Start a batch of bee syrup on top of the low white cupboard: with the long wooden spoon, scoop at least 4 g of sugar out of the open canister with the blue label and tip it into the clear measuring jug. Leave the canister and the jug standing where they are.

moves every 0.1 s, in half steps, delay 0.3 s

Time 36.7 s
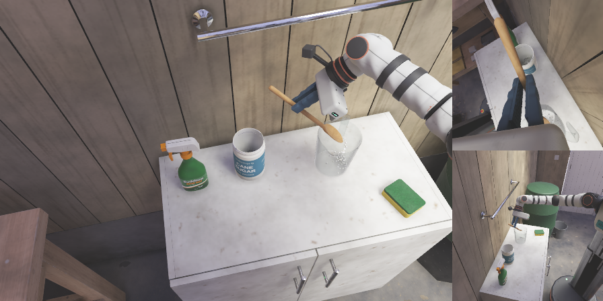C555 R533660395430571503506501600010e597615328

R503496497501502501500
hold
hold
R500498497
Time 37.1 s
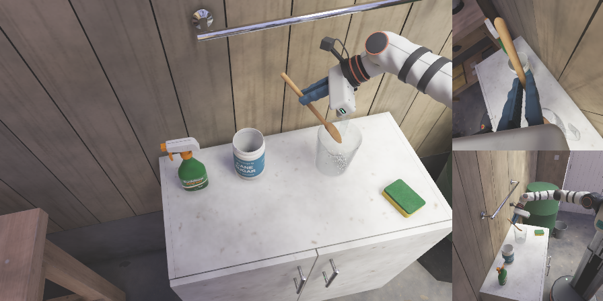C555 R537656398423563510515501599010e602608328

hold
R499486496
R499466493501496499500
R499462487507488496500
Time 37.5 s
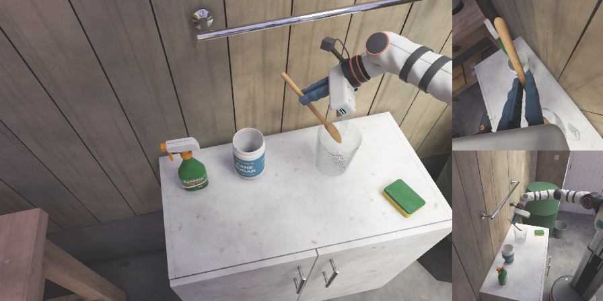C555 R537657398423563511515501599010e603607328

R499476482513480493500
R498490477516474491500
R498496477517472489500
R498500474517470492500
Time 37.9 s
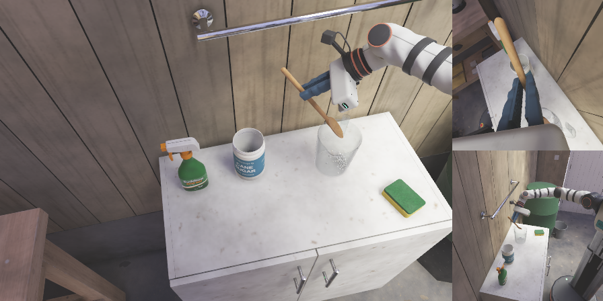C555 R537651397424564510511498599010e603602329

R499502473517470492500
R499504473517470489500
R501504475517470489500
R501504475516468491500
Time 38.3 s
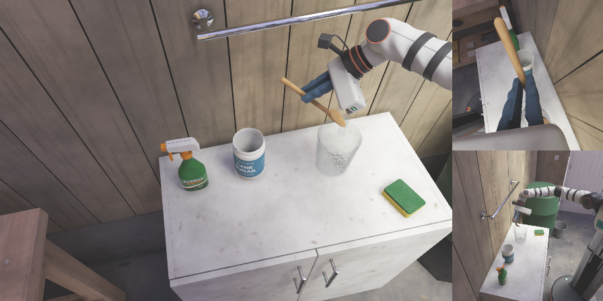C555 R537650393427568502489485598010e603601329

R501506475514468492500
R501510472514470492500
R501512472514470492500
R502510470514468492500
